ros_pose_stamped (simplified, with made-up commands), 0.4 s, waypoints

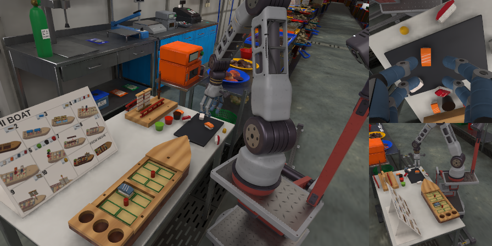R 90 -394 937, 1 1 -100, 100 -2 1, 38, tips 18 -27 146, 18 27 146, -18 27 146, -18 -27 146. Base. Camera 956 265 1507, -62 -59 -52, -73 68 10
pose: {position: {x: 0.0900, y: -0.3943, z: 0.9372}, orientation: {x: 0.714, y: 0.700, z: 0.006, w: 0.000}}
gripper: {position: 0.0378}
thumb: {thumb_x: 0.0184, thumb_y: -0.0267, thumb_z: 0.1465}
index: {index_x: 0.0184, index_y: 0.0270, index_z: 0.1463}
middle: {middle_x: -0.0184, middle_y: 0.0272, middle_z: 0.1463}
ring: {ring_x: -0.0184, ring_y: -0.0267, ring_z: 0.1464}
base: {forward: 0.0000, left: 0.0000, turn_left: 0.000}

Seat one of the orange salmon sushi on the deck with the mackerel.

pose: {position: {x: 0.0784, y: -0.3974, z: 0.9172}, orientation: {x: 0.716, y: 0.698, z: 0.003, w: -0.001}}
gripper: {position: 0.0380}
thumb: {thumb_x: 0.0184, thumb_y: -0.0273, thumb_z: 0.1464}
index: {index_x: 0.0184, index_y: 0.0271, index_z: 0.1462}
middle: {middle_x: -0.0184, middle_y: 0.0272, middle_z: 0.1462}
ring: {ring_x: -0.0184, ring_y: -0.0264, ring_z: 0.1463}
base: {forward: 0.0000, left: -0.0001, turn_left: 0.000}
